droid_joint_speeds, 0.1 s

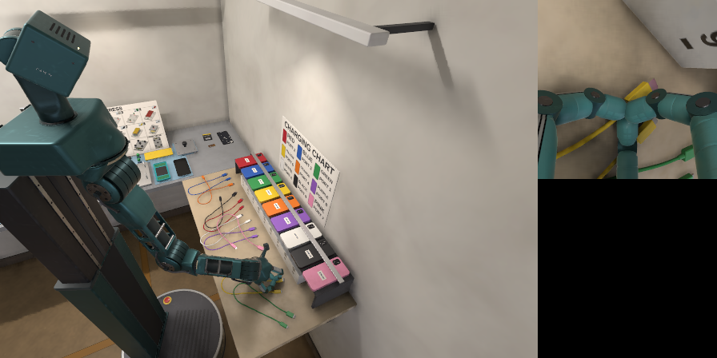R joints 13 10 88 36 -96 37, 527 -12 13, 57 4 -82, 47 -84 29, 1, tips 0 -10 136, 5 3 134, -9 5 137. Torso joints 767. Base. Camera 445 -524 1016, 5 74 -67, 100 -4 3

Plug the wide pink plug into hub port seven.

[0.12, -0.13, 0.21, 0.16, -0.10, -0.67, 1.00, 0.000, 0.000, 0.000, 0.000, 0.000, 0.000, 0.000, 0.000, 0.000, 0.000, 0.000, 0.000, 0.00]
